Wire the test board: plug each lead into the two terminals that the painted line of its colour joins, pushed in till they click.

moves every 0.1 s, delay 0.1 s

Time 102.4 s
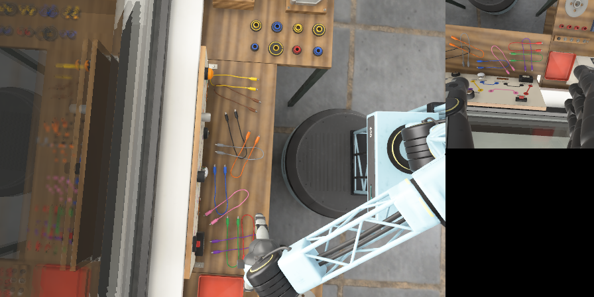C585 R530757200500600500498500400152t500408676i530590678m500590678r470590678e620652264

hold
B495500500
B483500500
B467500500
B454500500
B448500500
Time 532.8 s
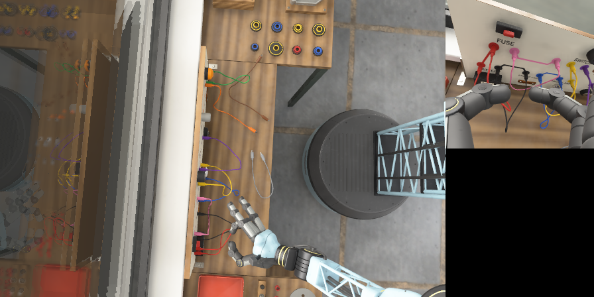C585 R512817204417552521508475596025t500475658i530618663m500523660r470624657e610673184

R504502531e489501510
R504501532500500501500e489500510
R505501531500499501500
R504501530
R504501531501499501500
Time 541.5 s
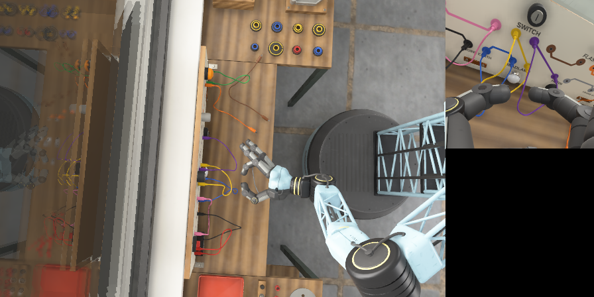C585 R524830252408537510497467595024t500475658i530624658m500522660r470624657e587699201

R534485525495485489500e487485526
R528490525497483490500
R521494524498482492500
R513500523499482494500
R508503522499482495500e484518525
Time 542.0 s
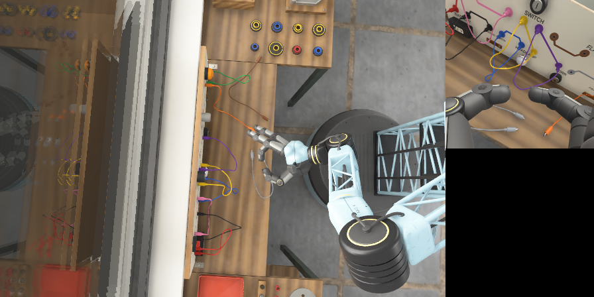C585 R539824264417552482465476591024t500475658i530624658m500522660r470624657e580692213

R505505522500481496500e485523523
R504506522500481496500e486525523
R503507522500481496500e488528520
R502507521500481496500
R502506521501481497500
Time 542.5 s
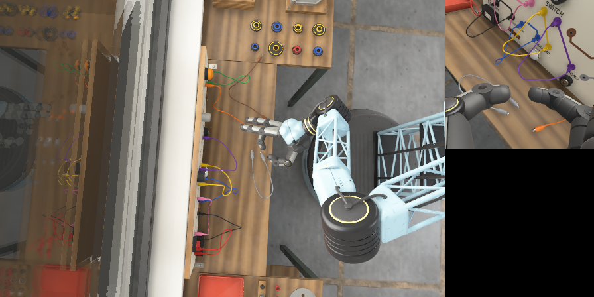C585 R542828274432558456435479573024t500475658i530624658m500522660r470624657e573703225

R502506521501481497500
R503507521501481497500
R503506520501481497500
R503506520502482497500e491507530
R503506520502482497500
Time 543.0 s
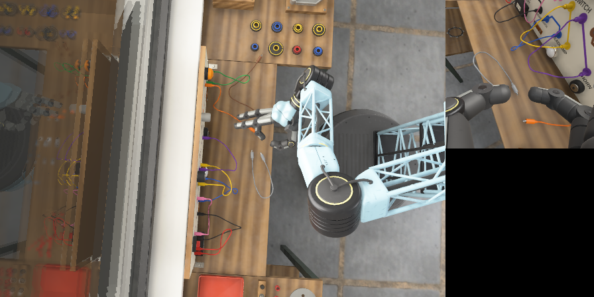C585 R544831285454563437413483546024t500475658i530624658m500522660r470624657e568716236

R502505521502482498500e491496537
R503506520502481498500
R502505520503481498500
R503508519503481497500
R501508518503482498500
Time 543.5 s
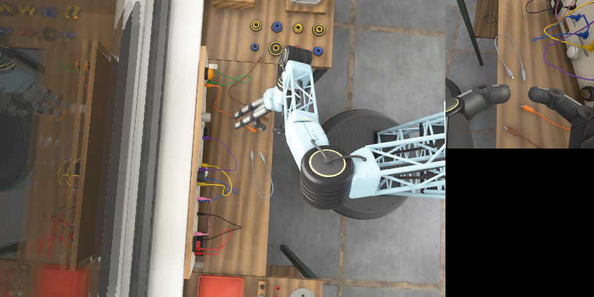C585 R546834295480567429402485513024t500475658i530624658m500522660r470624657e564718250

R498511517503482499500e494486535
R494516514503483499500e495489532
R489518511502484499500
R487525505503485499500
R484530502503486499500
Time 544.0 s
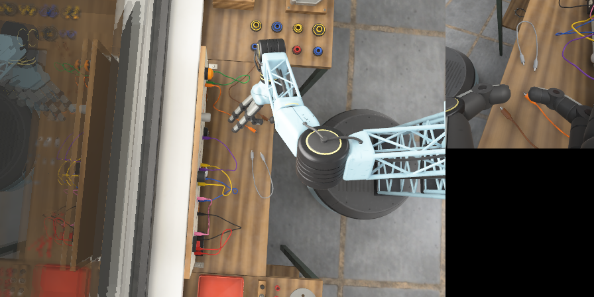C585 R544842303505571429403488481024t500475658i530624658m500522660r470624657e563721262

R481531503502487499500
R480531502502487499500
R482529500502489500500
R486523499502492501500
R493512500501496501500
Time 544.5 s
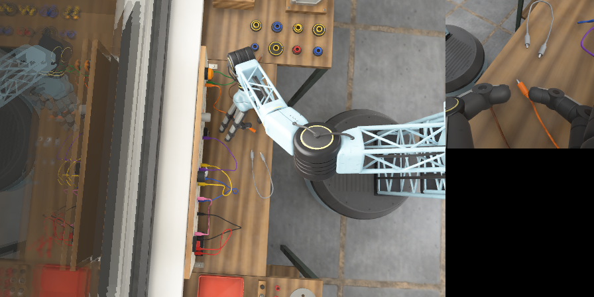C585 R534858303523572435410491458024t500475658i530624658m500522660r470624657e564737267

R498503501
hold
hold
R502503493500504501500
R504506486500508501500e501498485
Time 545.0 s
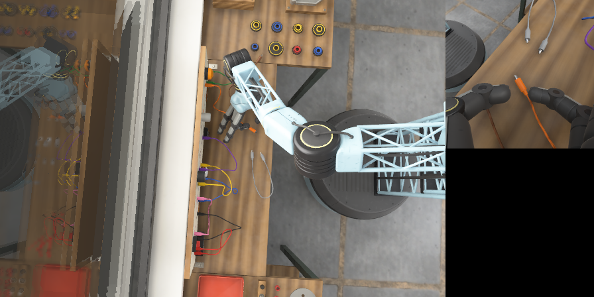C585 R533860303523573436410491457024t500475658i530624658m500522660r470624657e565740269

R504508484500509501500
R503510486500507501500
R502511493
R501510498500500500500
R499506501500498500500
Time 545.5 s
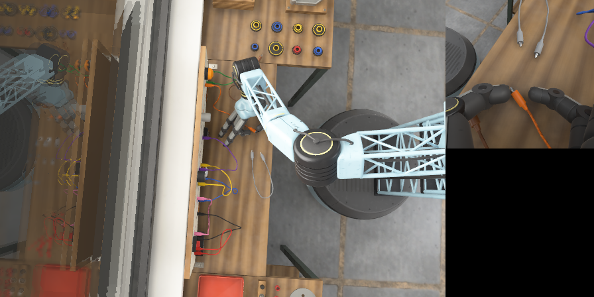C585 R535865297515573434406489467024t500475658i530624658m500522660r470624657e565740264

R499502502500497500500
R499500503500496500500
R499500503500496500500
R498500502500496500500
R498500502500497500500
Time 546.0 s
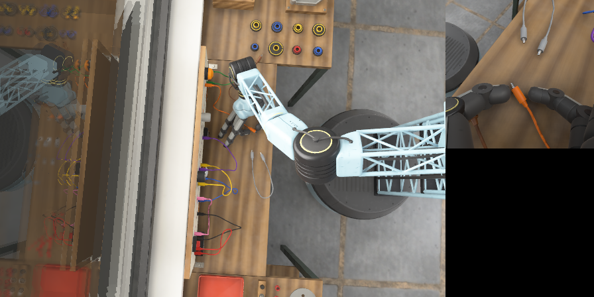C585 R534867298519573435408489461024t500475658i530624658m500522660r470624657e565743265

R498500502500497500500
R498500502500496500500
R498500502500496500500
R499501502500496500500
R499501502500496500500
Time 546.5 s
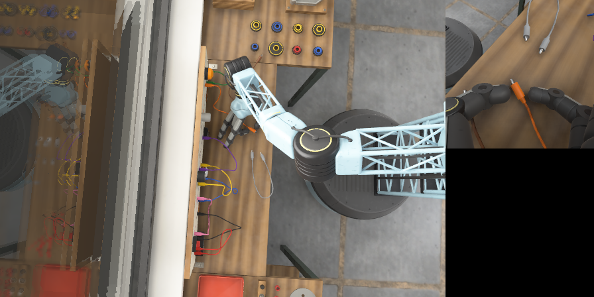C585 R533867299523573436411489455024t500475658i530624658m500522660r470624657e566744267

R499500502500497499500
hold
hold
hold
R499502500500499500500
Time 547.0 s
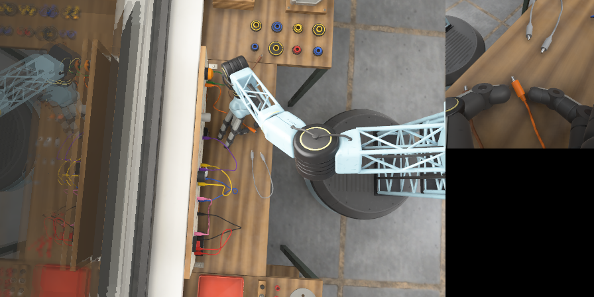C585 R533867300526573437413489452024t500475658i530624658m500522660r470625657e566745268

R499504500t500501500m500499500
Rt500504500m500495500
hold
Rt500504501
Rt500503501m500495500
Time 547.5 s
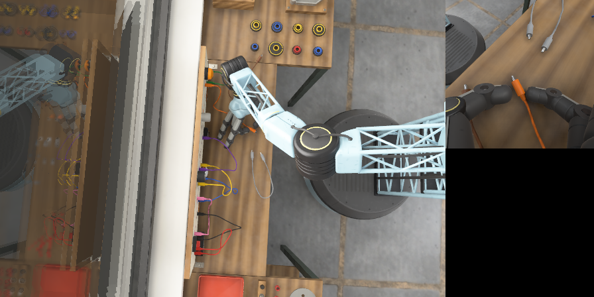C585 R533867300526573437413489451017t500478657i530624658m500518660r470625656e566746268

Rt500503501
Rt500503501m500495501
Rt500504500m500495500
Rm500495500
Rt500499500m500499499
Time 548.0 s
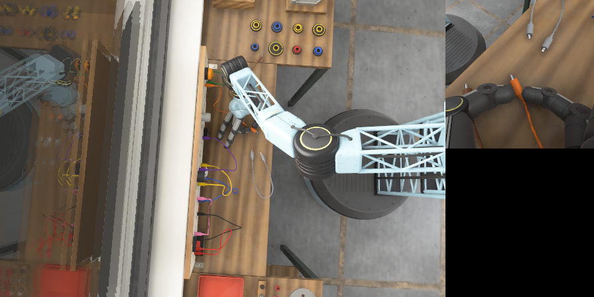C585 R533867300526573437413489451008t500482658i530624658m500512660r470625656e566746268

R500502500t500501499i500499500m500496497r500497503
R501494504t500503499i500498501m500495497r500495504
R503486510i500498501r500494505
R504482515i500501499m500496499r500494505
R504484515t500504498i500502498m500495498r500495504
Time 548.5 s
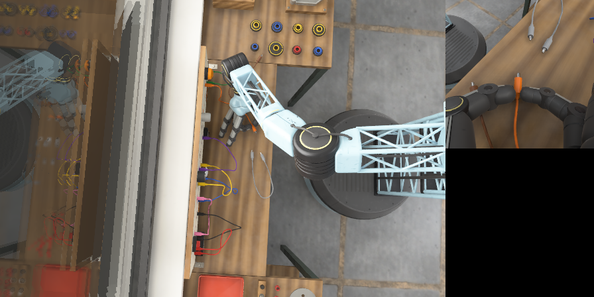C585 R534863303526573437413489451005t500482657i530617664m500510659r470620660e566744268

R502491510t500505498i500502499m500494498r500494504
Ri500500499m500493497r500493505
R501500500t500506497i500499500m500492496r500493505
Rt500506497i500497502m500490495r500495504
Rt500507497i500492505r500494504
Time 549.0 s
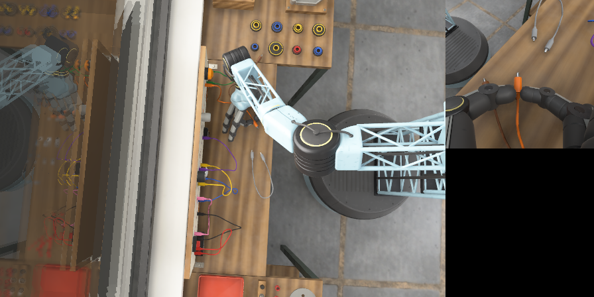C585 R535860306526573437413490451004t500483658i530615664m500510660r470611667e565741270

R500499500500501500500t500508496i500492505m500489494r500493504
R499495500500506500500i500492505m500488494r500493504
R499490500500511500500t500509495i500492505m500487493r500493504
R500486500500514500500i500492504m500486492r500494503
R500485499500515500500t500510494i500492504m500485491r500495503
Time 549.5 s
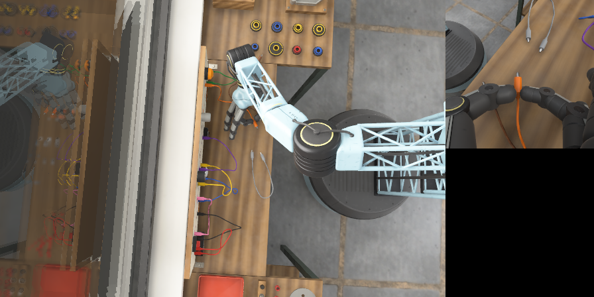C585 R534857306519573435408490461004t500483658i530604672m500510661r470602673e564739270

R500485499499516500500i500494503r500495502
R500485500499516500500i500495502r500496502e498483496
R500486501499516499500
R500486499499516499500
R499486499499516500500
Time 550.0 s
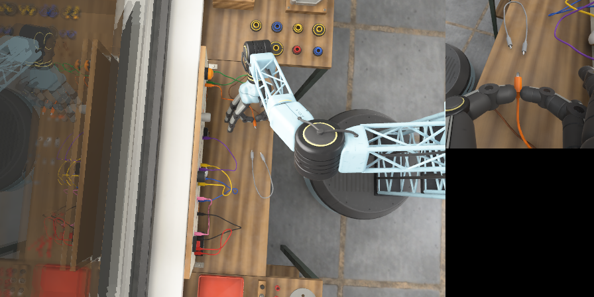C585 R533850306500572431401490490004t500483658i530595675m500510661r470596676e563729268

R499486500500516500500
R499488500500516500500
R497489499500516499500t500511493i500500501m500484490r500499500
R496490500500515499500t500510494i500499501m500485491r500498501
R496491500499515499500t500512493m500482489e500485495
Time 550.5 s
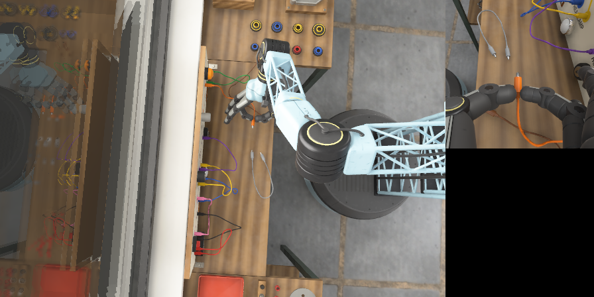C585 R532843306480572434402490519004t500483658i530596676m500510661r470595676e562718266

R496492499499516500500t500511493i500498501m500483490e500487493
R496492499500516500500t500510494m500485491
R496492500500516499500t500512493m500482489
R496492500499516499500t500514492m500479487
R496492500499516499500t500516490i500501500m500477484r500501500
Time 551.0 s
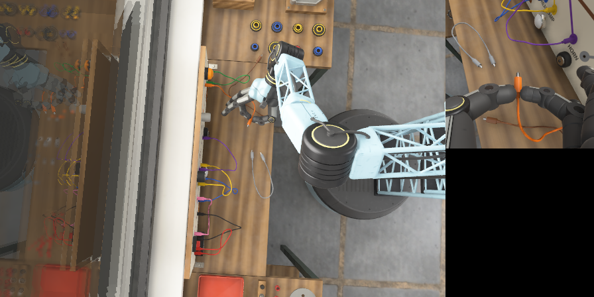C585 R529839306462572442412492547004t500483658i530594677m500510661r470594677e562710263

R496491499500516500500t500517489m500475482
R496492499500516500500t500518488i500502499m500473481r500501499
R496492499500516500500i500502499r500502499e503484489
R496492500499516499500t500519487m500472480e503485489
R496491499499516499500m500471479
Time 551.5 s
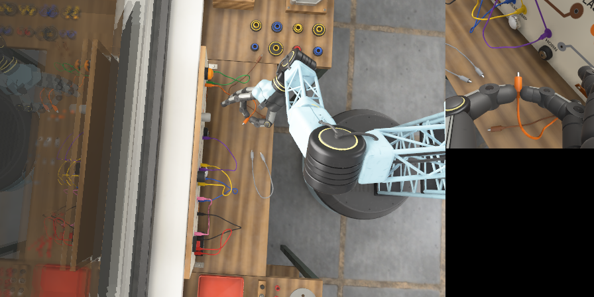C585 R527835306447572454430493571004t500483659i530596676m500510661r470596676e563700260

R496491499499516500500
R496492499500516500500t500520486m500470478r500499500
R496492499500516500500t500519487i500499500m500472480r500498501e505484487
R495491499499516500500t500520486m500471478e505484486
R496492500499516500500t500519487i500498501m500472479r500498501
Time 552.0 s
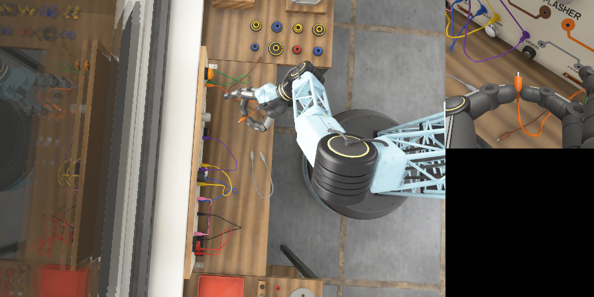C585 R525830306436571471454495589004t500484659i530596676m500510661r470596676e565691255

R494492500500516499500t500520486m500471478
R493495500500515499500m500470477
R490494500500515499500e506487486
R489497500500515499500t500519487m500472479e506489485
R486497500500515499500t500520486m500471478e506489486
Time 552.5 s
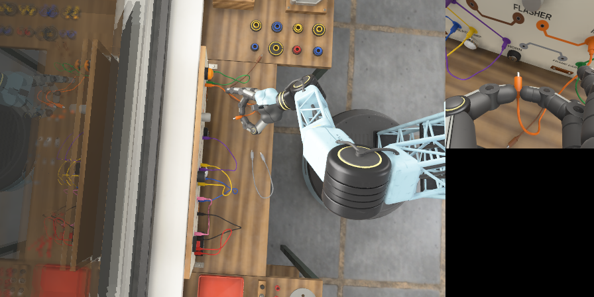C585 R520827306431572489480497598004t500484659i530594677m500510661r470594677e568683249

R486498501500515498500m500470477e506490488
R485497501499514498500e506490488
R485497501499514498500
R483498501500514498500
R476499502500512498500
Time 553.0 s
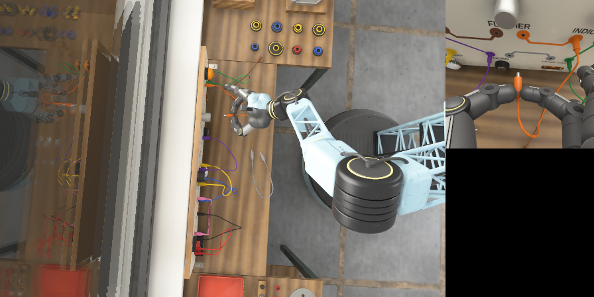C585 R513826307433574505507499600004t500484659i530594677m500510661r470594677e571677243

R468498502500509499500e501498498
R468498503500505500500e499501501
R475499502e498502504
R486500501e499501503
Rt500517488i500498500m500474482r500498500e500501500
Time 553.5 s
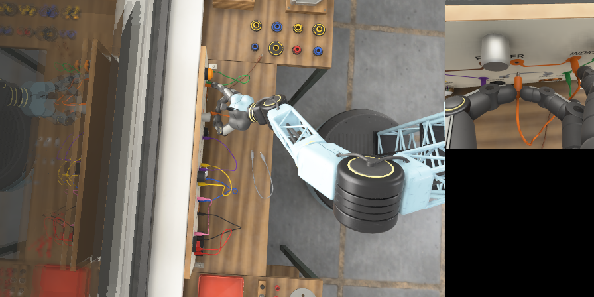C585 R499825308435575513518499598004t500484659i530594677m500510661r470594677e571676244

R500499500500500500500t500514491i500495502m500478485r500495502
Rt500511494m500483490
Ri500499500r500499501
Ri500502499r500502499
hold
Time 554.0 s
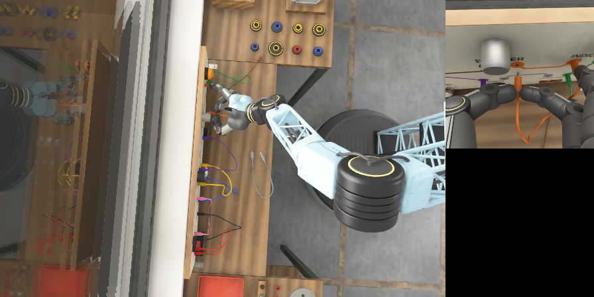C585 R498825308435575513518499598003t500483659i530590678m500510662r470591678e571676244

hold
Ri500502499r500502499
hold
hold
R497501500
R492502500499500501500
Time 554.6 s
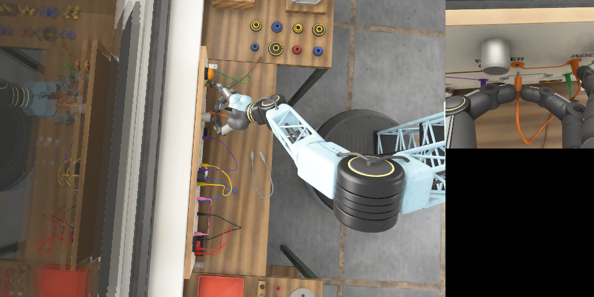C585 R498825308435575513518499598003t500484659i530593676m500510662r470593677e571676244

R490501500
R492499501
R495498500500500502500t500512492i500501500m500481488r500501500
R497499500500499504500t500514491m500478486
R499500500501499508500t500516490m500476484e498517487
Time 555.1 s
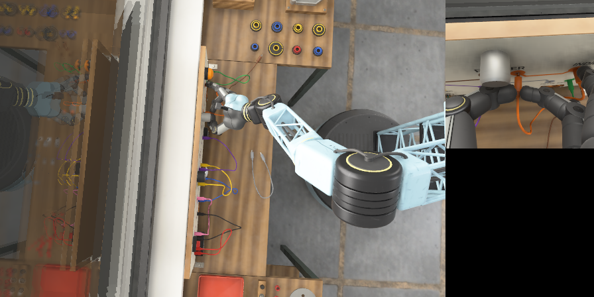C585 R494825308433573512518500598003t500484659i530594676m500510662r470594677e571677246

R499501500501499512500t500518488m500473481
R500501500500499514500t500519487m500471478e497530483
R500501501500499515500t500521485m500468475
R500502501500499516500
R500502501500499516500t500520487m500471478
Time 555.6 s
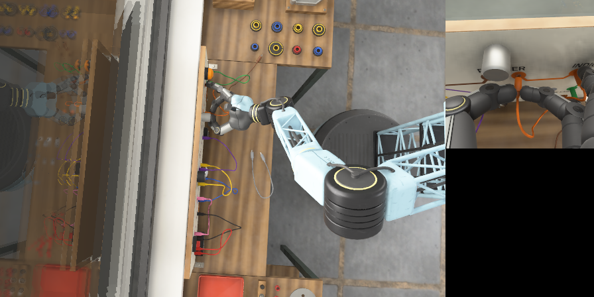C585 R494825308418557511515504599003t500484659i530595676m500510662r470595676e570689239

R500502502500499516500t500521485m500468475
R500502502500500515500m500468476e496533500
R500503501500500515500
R499503501499500516500
R498503501499500516500
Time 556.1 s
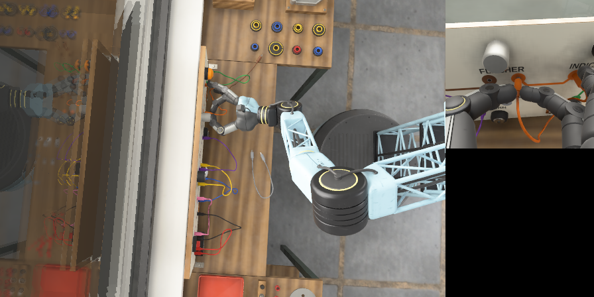C585 R494826308406533510513508599003t500483660i530595676m500510662r470595676e567704239

R498502501499500516500
R497502500499500515500e499532505
R497502501499501515500
R497502501500501515500
R497502501500501513500
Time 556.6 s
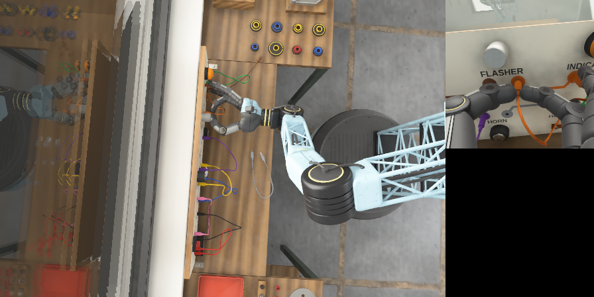C585 R494826309401507510511513599003t500484660i530595676m500510662r470595676e566720242

R497501501499501509500
hold
R497500500
hold
hold
R495500501
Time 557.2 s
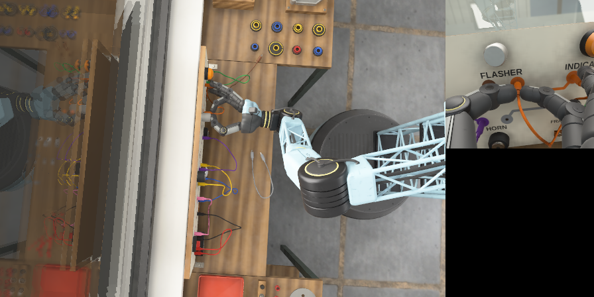C585 R494826309401497511511514598003t500484659i530595676m500510662r470595676e566727245

R493500501
R490500502
R488499502
R490499502
hold
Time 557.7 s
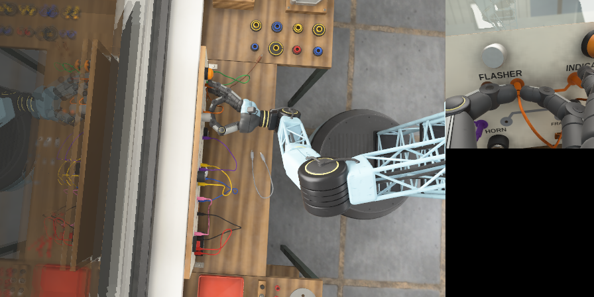C585 R493826309401497511511514598004t500484659i530595676m500510662r470595676e566727246

hold
R496500501t500521486i500501500m500468476r500501500
R499500500t500515490i500509495m500477483r500509495
R500500500t500505496i500517491m500494494r500522487
R502500500t500504498i500521487m500500498r500521487
R506499500499500497500t500500498i500519487m500505498r500516489e501496494
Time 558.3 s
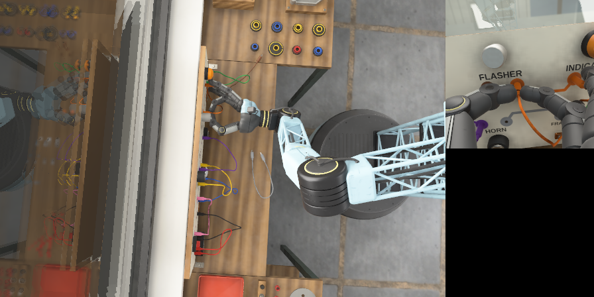C585 R493826309401496511511514598004t500484659i530602673m500510662r470603672e566727246

R510497500499500494500t500495499i500514489m500509499r500513490e501489491
R511495500498499490500t500490500i500510492m500512499
R509496500498498485500t500491500m500509500r500506495
R507496500498497483500t500495500i500502498
R508495500498497483500
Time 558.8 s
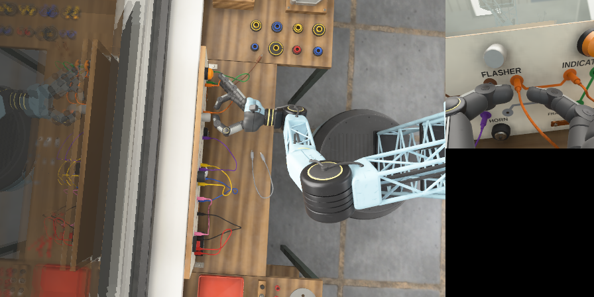C585 R497825309401511510511515598021t500477658i530625657m500521660r470624658e566719243

R508495500498497482500e503465492
R507495501498497482500
R507495500498497482500
R508495500498498483500
R506496501499498486500
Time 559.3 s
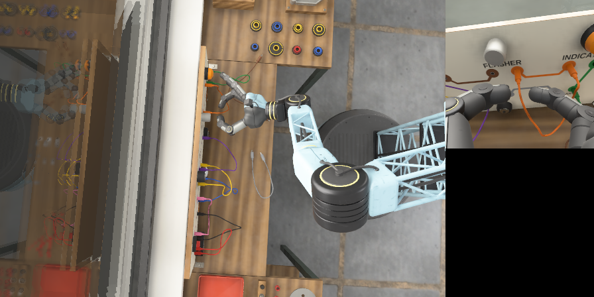C585 R501824309408538504511515598024t500475658i530624657m500523660r470625657e567700241

R505497500499498489500e503479501
hold
R500499500500500497500
R500500500500500499500
hold
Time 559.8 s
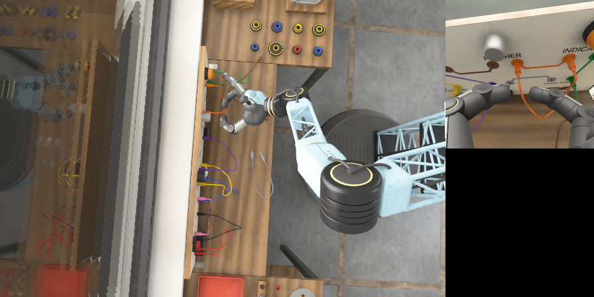C585 R504823309416555501511515598024t500475658i530624657m500523660r470625657e568691241

R503499501500499500500
R516496501501497499500
R531493502503494499500e501499499
R539493502503489499500e499506502
R538497502503484498500e496512508
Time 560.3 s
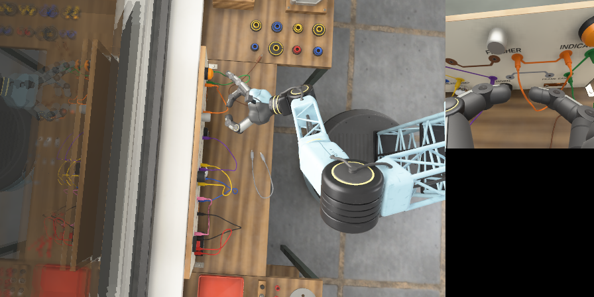C585 R510821309417556499507513599024t500475658i530624657m500523660r470625657e569690241

R528501503503481498500e494518512
R519505503503480499500
R513507501502480499500
R511507501502480499500
R511507502502480500500e494526514
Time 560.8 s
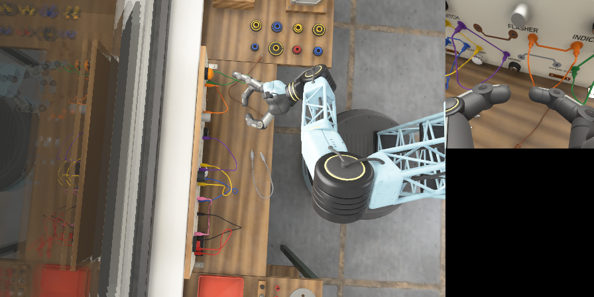C585 R524822310423559476476507597024t500475658i530624657m500523660r470625657e566698247

R512507502502480500500e496528511
R512507501502480500500e496526511
R512507501502481500500e496524510
R511506502503481501500e498523510
R512509502503481500500e497515517
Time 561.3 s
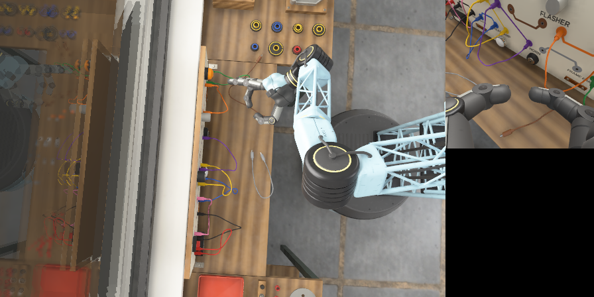C585 R530825310436561453443503582024t500475658i530624657m500523660r470625657e564710253

R510505501502480500500e496498526
R511506501502480501500
R512507501502481501500
R512508500502481501500
R511506500502481501500
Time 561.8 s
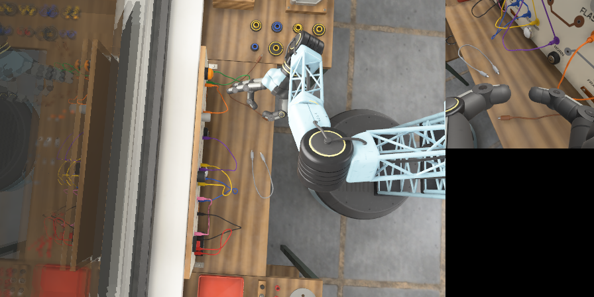C585 R537829310455563437418498557024t500475658i530624657m500523660r470625657e562717261

R512507502502481501500
R511506501502481502500e497469538
R511507500502481502500
R510504503502480503500
R512509500503480501500e499496513
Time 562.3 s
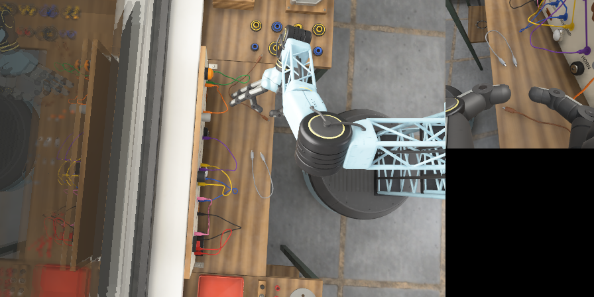C585 R543832310476564427404493526024t500475658i530624657m500523660r470625657e562714272

R507509499502481501500
R505511503501481502500
R502516504501482501500
R497518503501484501500
R495521503501484501500
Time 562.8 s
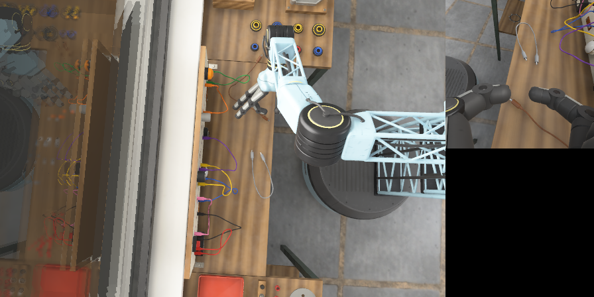C585 R548839311501566425401490490024t500475658i530624657m500523660r470625657e562719275

R494522505501484501500
R493523505501484500500
R493523505500485501500
R493523505500485501500
R493523505501485501500
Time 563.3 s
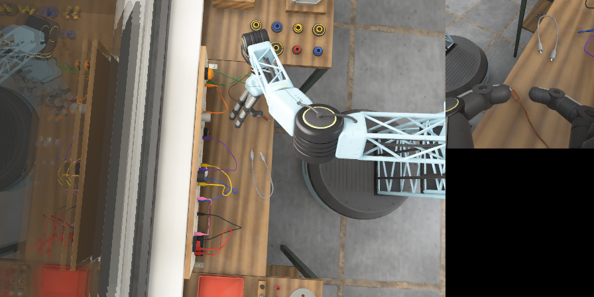C585 R545851313522567429408489462024t500475658i530624657m500523660r470625657e563733279

R494521503501487501500
R495516503501489501500
R497509502500494501500
hold
hold
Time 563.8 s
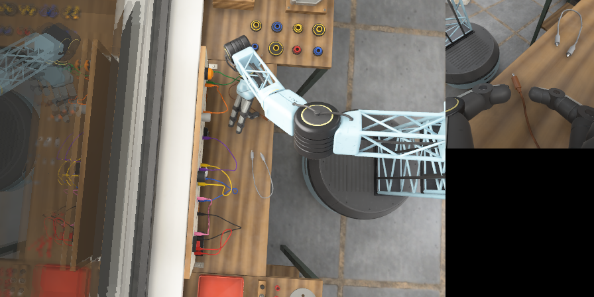C585 R543860315536567435419489443024t500475658i530624657m500523660r470625657e565743282

R500499500
hold
R502505497501498500500
R506513490502496501500
R507518489502496501500
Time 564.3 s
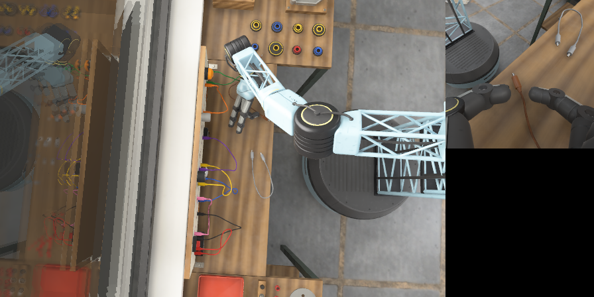C585 R543861315536568436419488442024t500475658i530624657m500523660r470625657e565743281

R504517493502498501500
R502511498501499500500
R501504499
R500503499t500502500m500498500
Rt500505501m500495500
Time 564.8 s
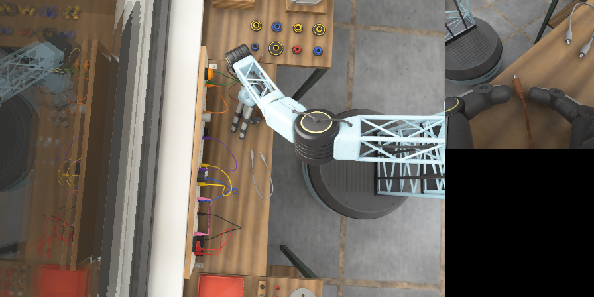C585 R545867312538569439422489439024t500476657i530624657m500523660r470626656e566747278

hold
Rm500495500
Rm500495500
Rt500502501m500495500
Rt500503500m500495500
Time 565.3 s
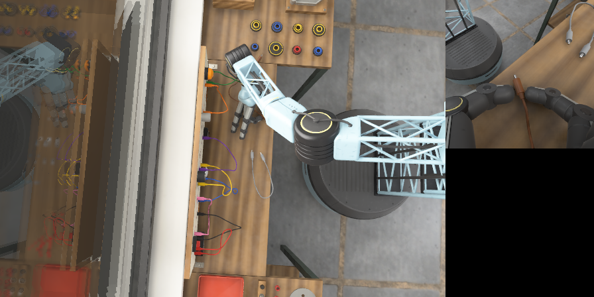C585 R545867312538570439422489438013t500481657i530624657m500517660r470626656e566747278

Rm500495500
Rt500504500m500495500
Rt500502499i500499501m500494497r500497503
Rt500509495i500495504m500484489r500493506
Rt500515490i500493506m500476481
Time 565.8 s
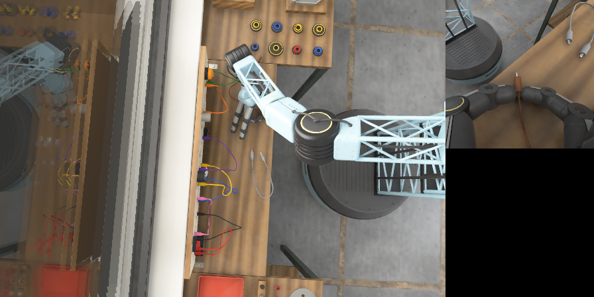C585 R545867312538570439422489439005t500483657i530624657m500511660r470626656e566747278

R500500499t500517489i500492506m500475481r500492507
R500493497t500519488i500492506m500473481e499498493
R500485496i500492506r500493506
R500481495i500492505r500492506
R500483495t500516490i500492505m500477485r500492506
